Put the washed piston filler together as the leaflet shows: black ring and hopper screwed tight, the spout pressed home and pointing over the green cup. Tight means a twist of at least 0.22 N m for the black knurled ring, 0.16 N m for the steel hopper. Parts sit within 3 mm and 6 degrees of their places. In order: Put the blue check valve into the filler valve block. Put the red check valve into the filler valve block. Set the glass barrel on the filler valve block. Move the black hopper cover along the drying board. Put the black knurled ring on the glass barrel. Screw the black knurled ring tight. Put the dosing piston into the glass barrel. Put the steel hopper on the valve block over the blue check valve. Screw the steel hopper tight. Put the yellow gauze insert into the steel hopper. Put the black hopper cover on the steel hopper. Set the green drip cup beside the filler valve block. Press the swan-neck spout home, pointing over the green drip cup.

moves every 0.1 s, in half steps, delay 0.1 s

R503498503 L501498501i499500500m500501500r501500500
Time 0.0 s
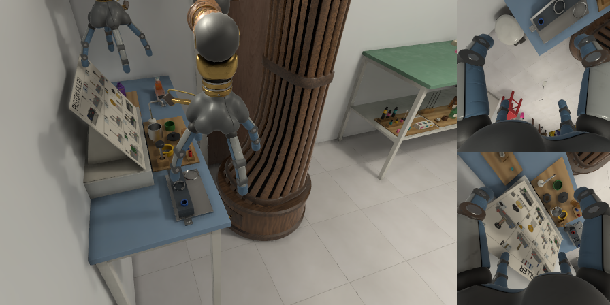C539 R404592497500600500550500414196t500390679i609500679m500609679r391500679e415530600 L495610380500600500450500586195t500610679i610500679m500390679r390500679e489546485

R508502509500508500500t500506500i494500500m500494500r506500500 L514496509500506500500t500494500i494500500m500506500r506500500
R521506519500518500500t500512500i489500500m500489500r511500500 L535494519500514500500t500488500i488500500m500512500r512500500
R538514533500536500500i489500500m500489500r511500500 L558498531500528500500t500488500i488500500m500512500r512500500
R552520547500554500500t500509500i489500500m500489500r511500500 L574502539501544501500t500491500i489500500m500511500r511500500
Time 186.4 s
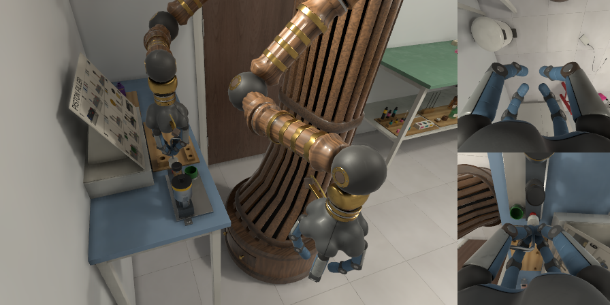C539 R456643430499600502407498536000t500491678i508501678m498510678r489498679e441576531 L554647337501600502549498587040t500530679i530500679m500470679r470500679e515590431

R501502501500474500500
R501502501501478499500
R501502501501486499500
R501502501500494500500
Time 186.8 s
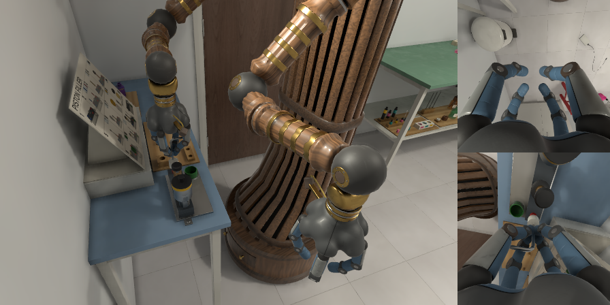C539 R456643430499600503402498519000t500491678i508501678m498510678r489498679e440574531 L554647337501600502549498587040t500530679i530500679m500470679r470500679e515590431

R501508501
R501516501e500500497
R500524503e501502499
R500526503
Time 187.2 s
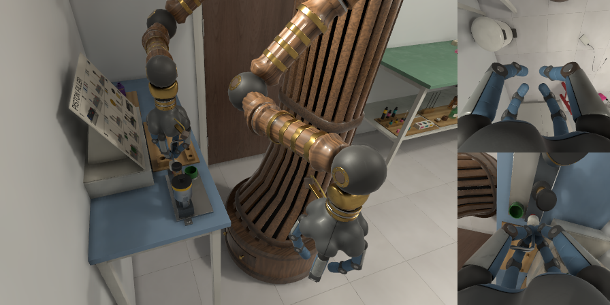C539 R456646429498600503402498518000t500491678i508501678m498510678r489498679e440574531 L554647337501600502549498587040t500530679i530500679m500470679r470500679e515590431

R503526503
R503524503
R500524503
R500532503500498500500
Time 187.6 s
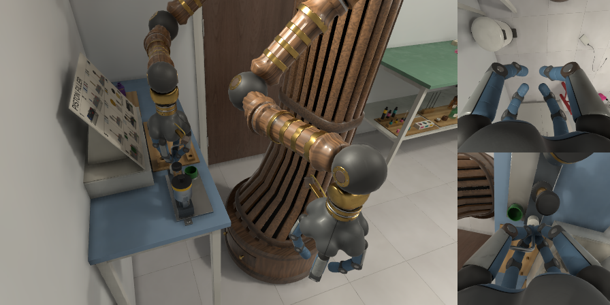C539 R456650429498600502402498518000t500491678i508501678m498510678r489498678e441576531 L554646337501600502549498587040t500530679i530500679m500470679r470500679e515590431

R500532503
hold
hold
hold
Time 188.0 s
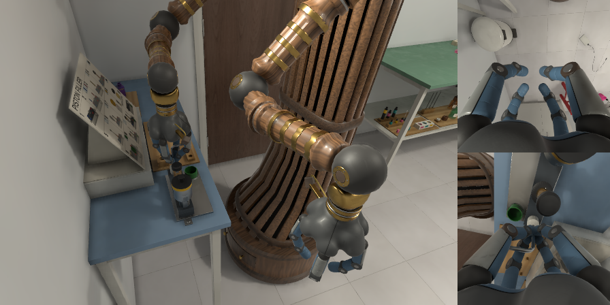C539 R456650429498600502401498517000t500491678i507501678m498509678r489498678e441576531 L554647337501600502549498587040t500530679i530500679m500470679r470500679e515590431

R501520504
R501510504
R500502503e497496500
R501494504e494492500
R501492504
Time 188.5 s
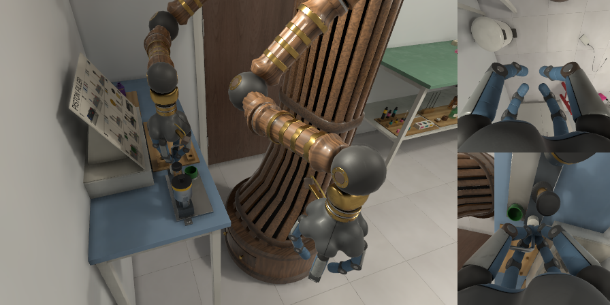C539 R456650429499600503401498517000t500491678i507501678m498509678r489498678e441576530 L554647337501600502549498587040t500530679i530500679m500470679r470500679e515591431

hold
hold
hold
R500496503t500524483i465499472m502464472r536502472
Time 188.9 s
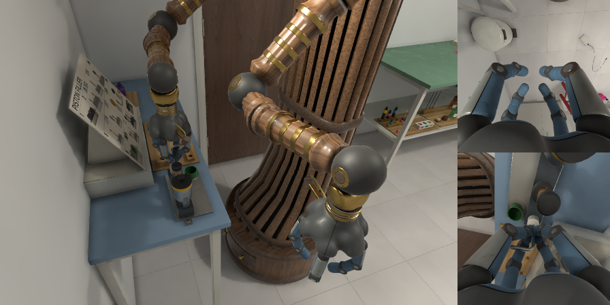C539 R456650429498600502401498517000t500491678i508501678m498509678r489498678e441575531 L554646337501600502549498587040t500530679i530500679m500470679r470500679e515591431

Rt500509495i487500492m501487492r514501492
Rt500499500i501500500m500501500r499500500
Rt500499500
R500498503500504500500t500499499i501500499m500501499r499500499
R500498503500508500500t500499499i501500499m500501499r499500499
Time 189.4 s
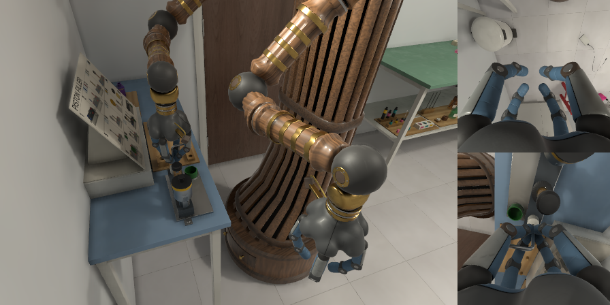C539 R456650430498600502402498517005t500488679i510501679m498512679r486498679e441575531 L554647337501600502549498587040t500530679i530500679m500470679r470500679e515590431

R501496501500514500500t500495499i507500499m500506499r495501499
R501492501497518500500t500488500i515500500m501513500r488502500
R503488503496522499500t500482500i519499501m502517501r484502500
R501484504497524500500t500484501i517499501m502517501r485501501
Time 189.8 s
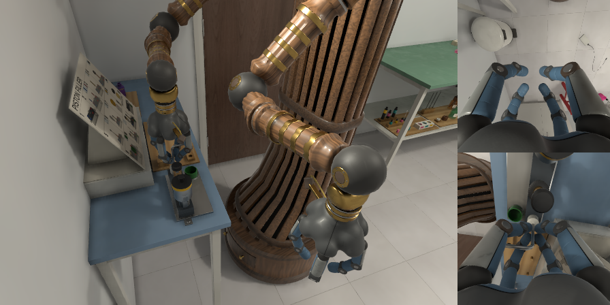C539 R456649430499600501404499529020t500480678i519501678m498519678r480499678e442577532 L554647337501600502549498587040t500530679i530500679m500470679r470500679e515590431

R500480503499522499500
R501472501499518499500t500497500e496496499
R501458501
R500444503
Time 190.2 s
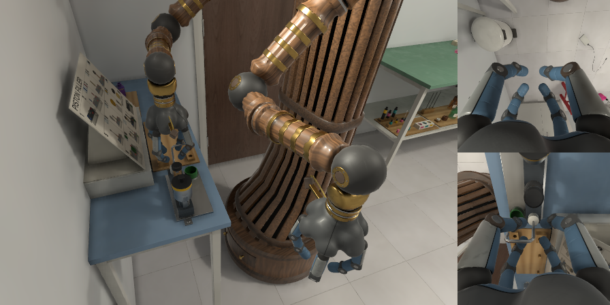C539 R456643430500600500410500543046t500467679i532500678m500533679r468500679e443578533 L554647337501600502549498587040t500530679i530500679m500470679r470500679e515591431

R501426501500500500500e482474490
R501410501e473460484
R503404503e454430484
R508408503e441404482
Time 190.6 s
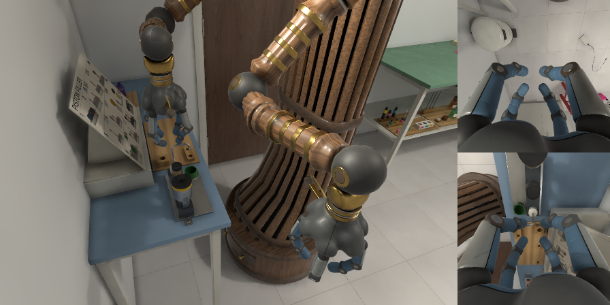C539 R456626430500600500410500543046t500467678i532500679m500533679r467500679e438572532 L554647337501600502549498587040t500530679i530500679m500470679r470500679e515590431

R521416507e451412484
R538428513e462426487
R555446522e479456490
R566464525e496488490
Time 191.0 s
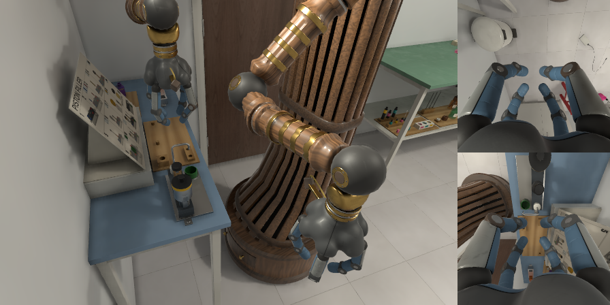C539 R462609431499600500410499543046t500467678i532500679m500533679r467500679e428554529 L554647337501600502549498587040t500530679i530500679m500470679r470500679e515590431

R566480525e500494489
R556492521e490472490
R541496516e490472490
R501498501500500500500e500500500
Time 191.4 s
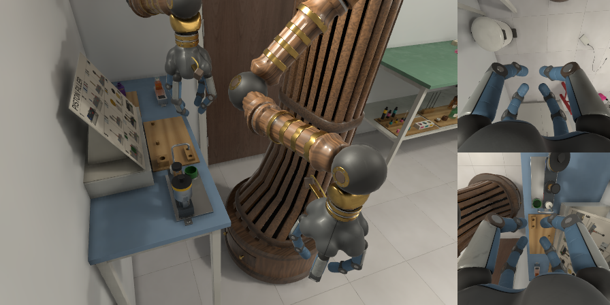C539 R474605436499600500410499543046t500467678i532500679m500533679r467500679e426550527 L554646337501600502549498587040t500530679i530500679m500470679r470500679e515590431

hold
hold
hold
R503500503
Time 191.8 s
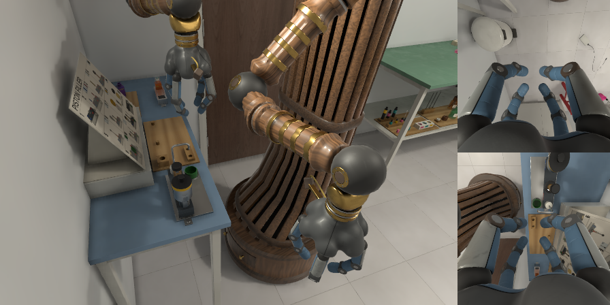C539 R474605436499600500410499544046t500467678i532500679m500533679r467500679e426550526 L554647337501600502549498587040t500530679i530500679m500470679r470500679e516590431

hold
hold
hold
hold
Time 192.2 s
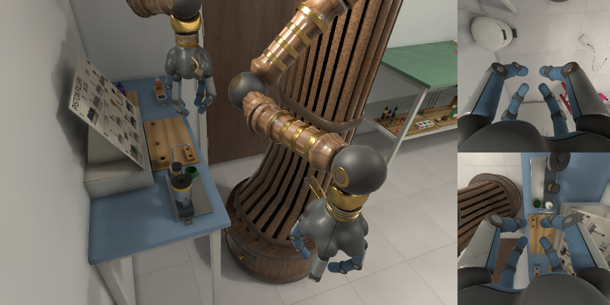C539 R474605436499600500410499543046t500467678i532500679m500533679r467500679e426550526 L554647337501600502549498587040t500530679i530500679m500470679r470500679e516590431

hold
hold
hold
hold
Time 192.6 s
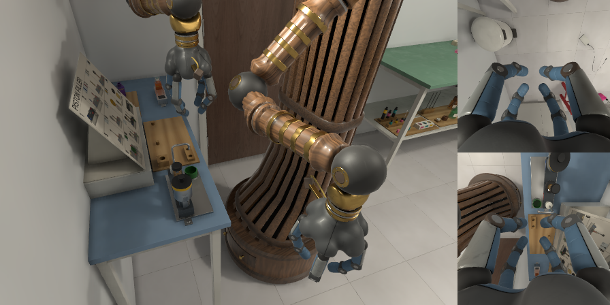C539 R474605436499600500410499543046t500467678i532500679m500533679r467500679e426550526 L554647337501600502549498587040t500530679i530500679m500470679r470500679e516590431

done
